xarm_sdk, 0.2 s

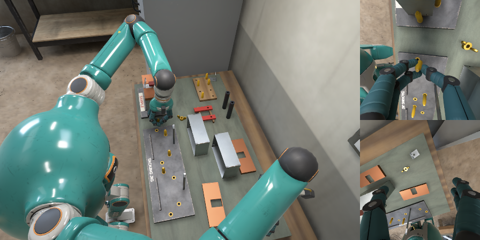R 613 -206 198, 0 0 -100, -27 -96 0, 126, tips 0 -75 146, 12 74 147, -12 74 147. L 337 200 82, -14 1 -99, 99 11 -13, 0, tips 0 9 145, 12 -12 147, -12 -3 144. Base. Camera 350 -397 854, 8 61 -79, 99 -11 1
right.set_servo_cartesian([613.3, -206.3, 197.6, -179.8, 0.1, -15.9])
right.set_gripper_position(850)
right.move_thumb(0.0, -74.9, 145.6)
right.move_index(11.5, 73.6, 146.7)
right.move_middle(-11.5, 73.6, 146.7)
left.set_servo_cartesian([337.4, 200.3, 81.9, -172.3, -1.6, 95.9])
left.set_gripper_position(0)
left.move_thumb(0.0, 8.6, 144.6)
left.move_index(11.5, -12.3, 147.2)
left.move_middle(-11.5, -2.7, 143.7)
base.move(0.0, 0.0, 0.0)

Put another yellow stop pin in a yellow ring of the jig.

right.set_servo_cartesian([613.4, -206.3, 197.5, -179.8, 0.1, -15.9])
left.set_servo_cartesian([327.4, 190.8, 75.5, -171.8, -1.5, 95.3])
left.move_thumb(0.0, 1.2, 141.3)
left.move_index(11.5, 1.3, 142.0)
left.move_middle(-11.5, -1.9, 143.4)
base.move(-0.1, 0.2, 0.0)
